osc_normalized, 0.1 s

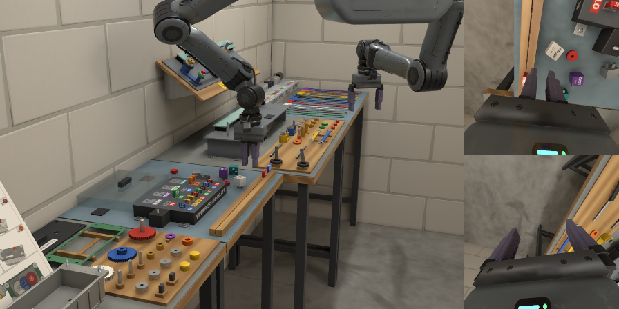R 504 -218 176, 0 0 -100, 0 100 0, 94. L 250 275 75, -1 0 -100, 52 85 0, 22. Base. Camera -1393 677 610, 94 -20 -29, -21 -98 0

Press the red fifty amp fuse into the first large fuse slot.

[0.000, 0.000, 0.000, 0.000, 0.000, 0.000, -1.00, 0.024, -0.080, -0.007, 0.000, 0.000, 0.000, 0.54, 0.000, 0.000, 0.000]
